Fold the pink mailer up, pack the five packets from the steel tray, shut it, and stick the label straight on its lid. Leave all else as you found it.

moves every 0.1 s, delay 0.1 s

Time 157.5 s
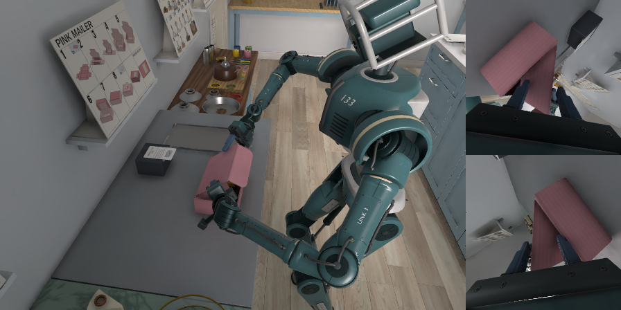C538 R496690490451540423544588517053e566637586 L487688441484545588451419533054e559661352

L500498497500500500460
L505489482500500500460
L509480469500498498460e516482477
L510482474499492492460e515478476
L509486486498486485467
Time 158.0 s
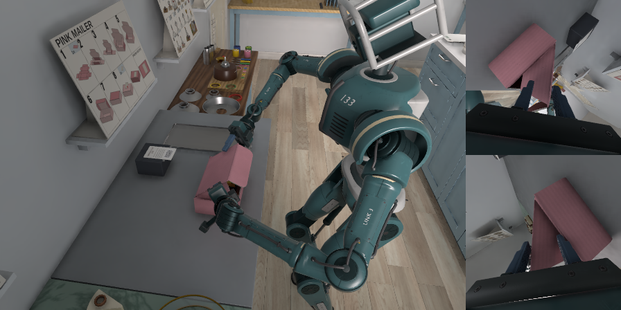C538 R496689490451539422544588517054e566637587 L489683433483545588450420532033e562657346

L510488493498484482500
L510488495498483482500
L510488495498482483500
L511488496498483483500
L511489497497483482500
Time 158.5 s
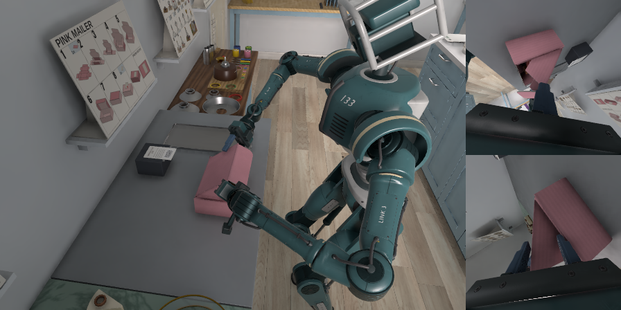C538 R496689490451539423544588517053e566637587 L495676428473555579421440514000e568645338

L511490500497483482500
L513491507496485484500
L515492515495489488500
L517497529493494493500
L518502541492499497500
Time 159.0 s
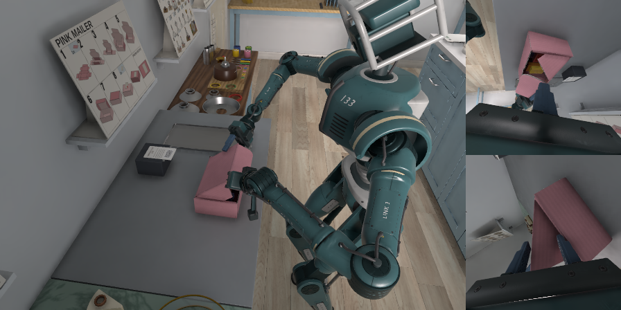C538 R496689490451539423544588517053e566637587 L502670431470568567406466493000e566639337

L518504547492501499500
L518504547492501500500
L518504547491501500500
L519504547491501500500
L518504547492501500500e462504554
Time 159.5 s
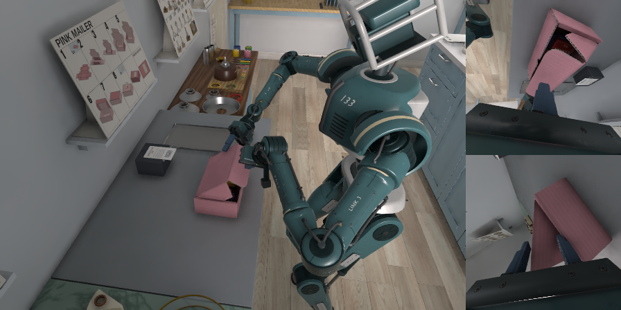C538 R496689490450539423544588517053e566637587 L513672456472579555405468498000e544647355

L516506546492501500500e467501555
L507516538493501500500
L497525528495501500500
L493524515
L492517506
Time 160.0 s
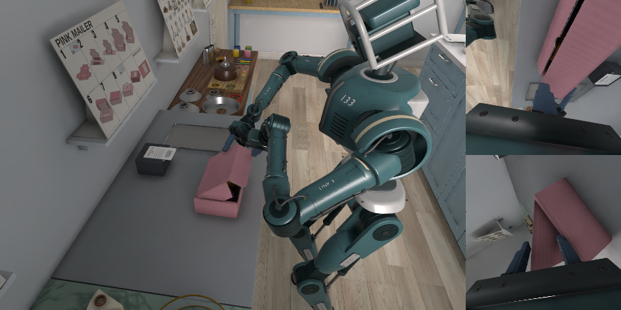C538 R496689490451539422544588517053e566637587 L518679478473586544405468504000e530650382

L490514502
L489513501
L487511501
L487509500
L491506500
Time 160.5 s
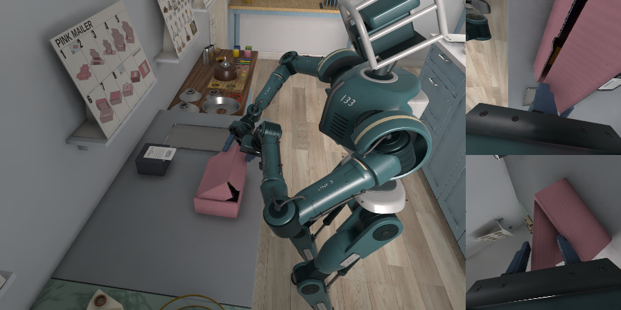C538 R496689490451539423544588517053e566637587 L513687480473586544405468504000e531653383

hold
R501505502500500499500
hold
hold
R502509503501500498490 L498505501
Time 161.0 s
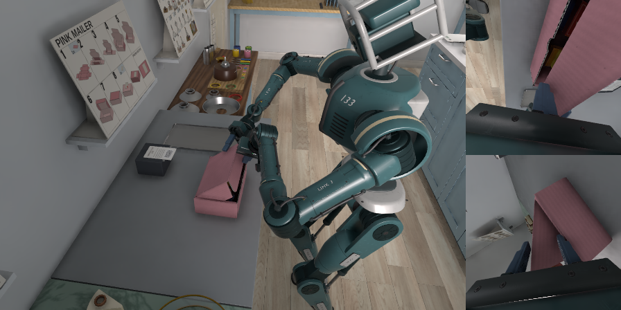C538 R496689490450539422543589517053e567638587 L511689480473586544405468504000e532653383

R504513504501500498490 L498510503
R505515504501500499490 L499510503
R505515504501500498490 L501509501
R505513504501500497490 L502510499
R503511503501500498490 L502509499
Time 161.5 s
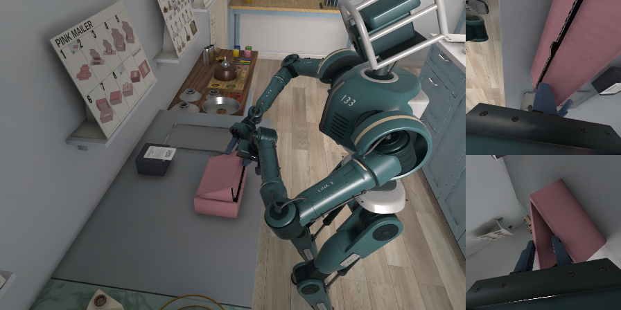C538 R497692491450539422542589517032e569641587 L511693480473586544405468504000e533655383

R502509503501500498492 L501506499
hold
L499500500500500500500
hold
hold
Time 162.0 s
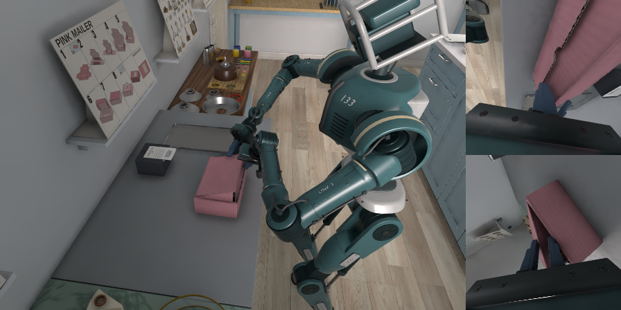C538 R498693491450539422543589517019e569641587 L512696480474586544405469504000e534657382

hold
R501505503500500498504 L500498499
L506491495496500499500
L511483490491501497500
R501507503501500498497 L508480488487502495500
R503504505 L500480487484502494500
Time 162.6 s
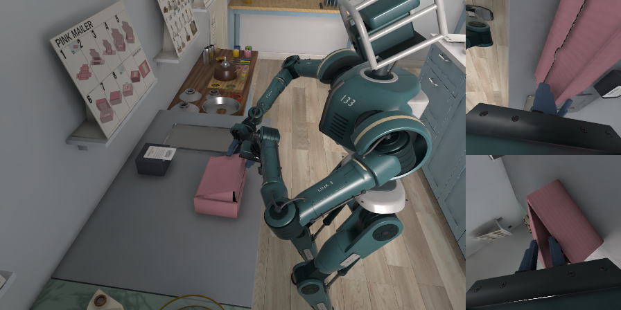C538 R498693491451538422543589517023e570642587 L515692478476589539405471507000e532654383

R510493519 L496481487483502494500
R517479534 L494482488484502494500
R515466538 L486486489487502496500
R508463534499501499500 L476492490492501498500
R497470523493506494500 L470502491496500499500
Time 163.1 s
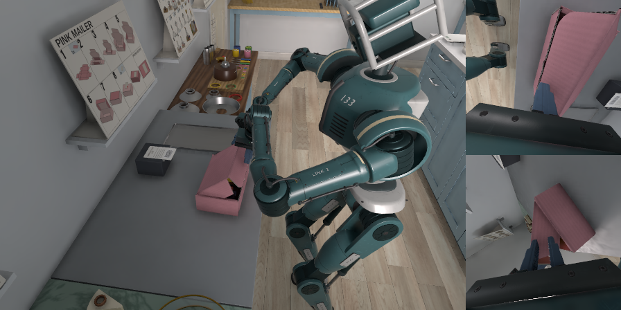C538 R504685503451540423544588517020e581634593 L512682471486598513403484517000e525642391

R490479513486511488500 L471511492
R487487506481514484500 L486521495500500500500
R487493502479516482500 L501527497
R487495499478518481500 L507527499
R486496499477518480500 L506525500
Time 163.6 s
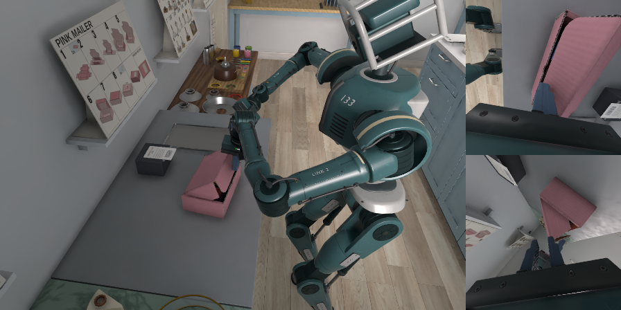C538 R500674510443531424563576484020e587630595 L502689468488599510403486518000e525643390

R485497499478518481500 L503520500
R484497498478518481500 L501515500
R484497498477518481500
R483498499478518481500 L498500500
R484499499478517481500 L493479502
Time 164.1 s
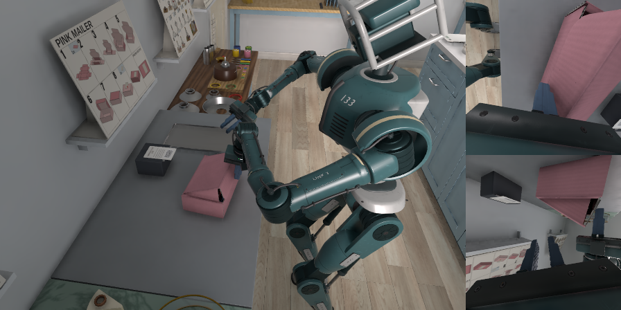C538 R492672510428523435569532435020e587640592 L504698467487599510403486518000e527648390

R484499498478517481500 L486459505499500499500e489474509
R483500499477516481500 L477455510497500497500e486468522
R481501499475515482500 L471459516495500494500e488472535
R477504500473511484500 L468463520494501492500e490470546
R474507500471507486500 L469466520494501493500
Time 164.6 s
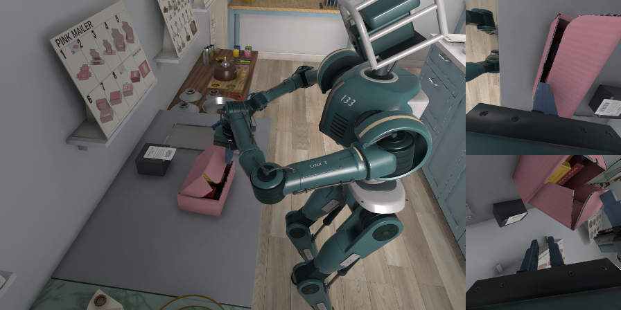C538 R482672509418525448546474415020e585655586 L494680472492600506402492518000e522636399

R473509500470506486500 L481479512497500496500
R473510500469506486500
R473510499469506487500 L498501499
R473511500470507487500
R473512501470507486500
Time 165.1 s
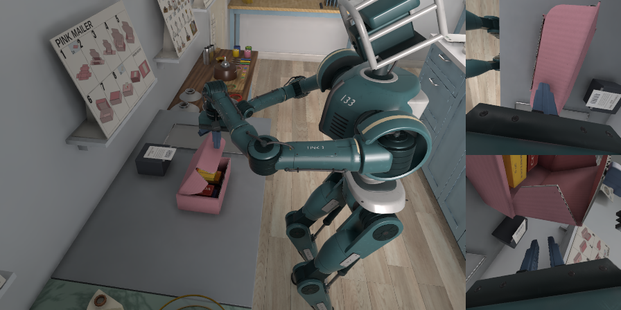C538 R467677509417515446523421443020e577663578 L486670477500600501402500519000e521627412

R473512501470506486500
R473512501470506486500
R475511501472506487500
R484507500482504492500
hold
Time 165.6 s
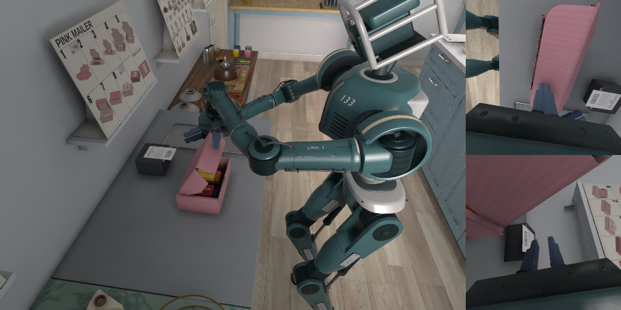C538 R453683509414506450495400496020e565664572 L486670477500600501402500519000e521628412

hold
hold
R506495503512494508534
R512490507524489516500
R514488512528487519500 L500500500
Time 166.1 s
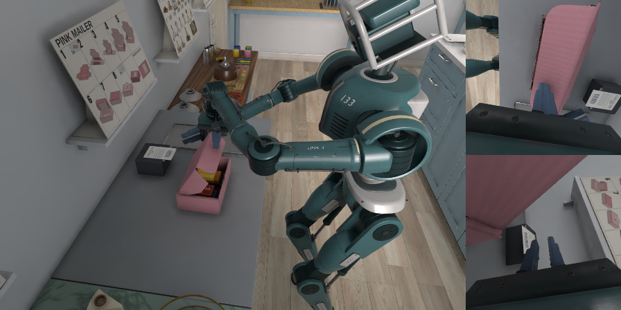C538 R452683510415505448498400494020e563661573 L486670477500600501402500519000e521628412

R514489510528486519500
R513488510529486519500
R514488509528487519500
R514488509528487519500
R514488509528486519500
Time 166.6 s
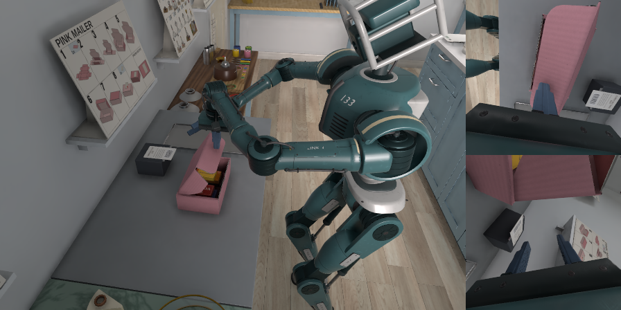C538 R460676515427510432538423448054e562642583 L486670477500600501402500519000e521628412

R513488508528486518500
R513490507527487519500
R512495503525485520500
R512502498523482520500
R511508494521480521500
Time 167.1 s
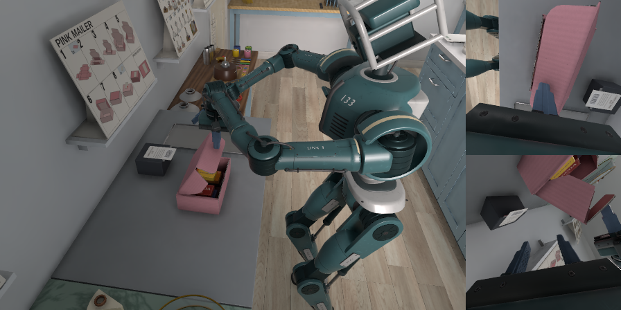C538 R467670519441524423573477436054e565629587 L486670477500600501402499519000e521628412

R511512490520479521500
R510513489519478521500
R510513489519478521500
R510513488519478521500
R510512487518479521500
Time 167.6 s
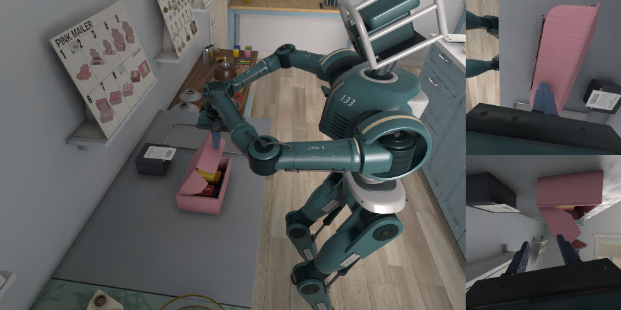C538 R473676514462537415591531472054e560629585 L486670477500600501402500519000e521628412

R507510479514483517500
R503508471510488511500
R499505468506494507500
R498503472503499505500
R503506483503500510500
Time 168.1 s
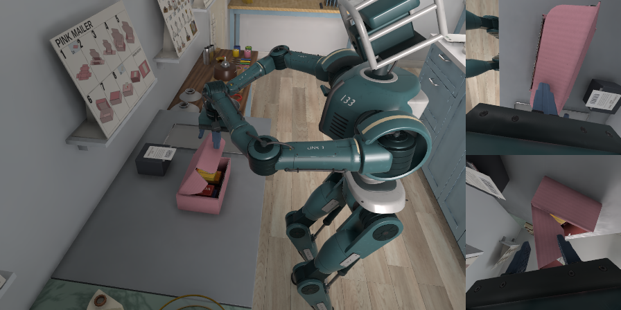C538 R476681501473549417581558508054e553629580 L486670477500600501402500519000e521628412

R507511493505501517500 L502500500501500501500
R509513498505501520500 L513497503508498505500
R509514498505500521500 L526493505516497509500
R508514498505499521500 L531497507520496511500
R508514498504499519500 L530506510521496511500
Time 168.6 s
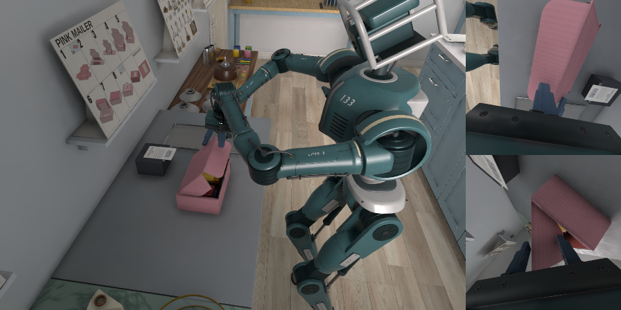C538 R479687496458545421560579514054e557634582 L492669479492599513402490516000e521631403

R505509500502500511500 L528516514521496511500
R502507501501500503500 L525521515519496510500
L516514510512498505500
L505505503
hold
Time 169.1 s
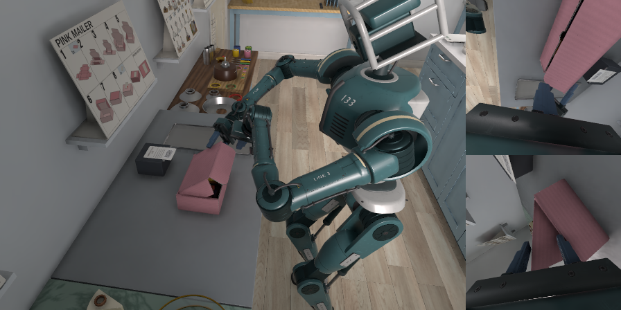C538 R481689496450539423543589517053e562640583 L506675484472586543405469502000e527646389

L499501500500500500500
hold
hold
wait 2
L499500501
hold
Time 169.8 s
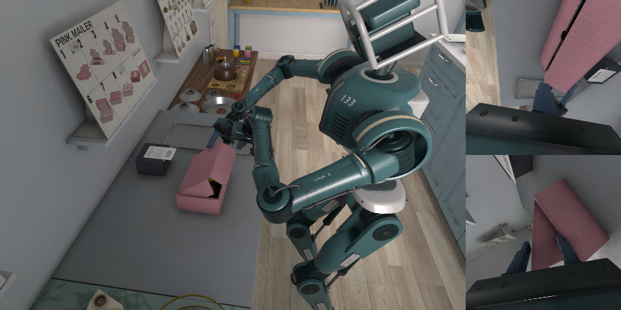C538 R481689496450539423543589517052e562640583 L506676484472586543405468502000e527647389

hold
hold
L490513502500501500500
L482525504500502500500
L482525504
L484519503
